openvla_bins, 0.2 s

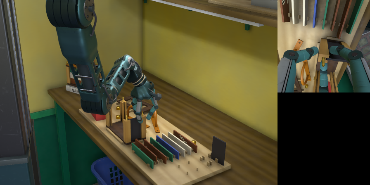R 16 101 1509, 0 92 39, -98 8 -17, 31, tips 0 -23 153, 21 12 153, -21 12 153. Base. Camera 813, -1 -92 -39

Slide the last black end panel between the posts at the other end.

128 128 128 128 128 128 59 128 127 128 128 128 127 128 128 128 128 128 128
